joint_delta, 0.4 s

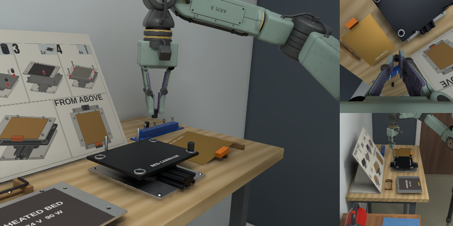R joints 15 109 -75 102 -69 101 -90, 591 296 108, 1 0 -100, -1 100 0, 12. Torso joints 583. Base. Camera -158 447 259, 95 -24 -21, -23 -97 5

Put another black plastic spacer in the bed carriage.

R487498498581515468584497 B500500500
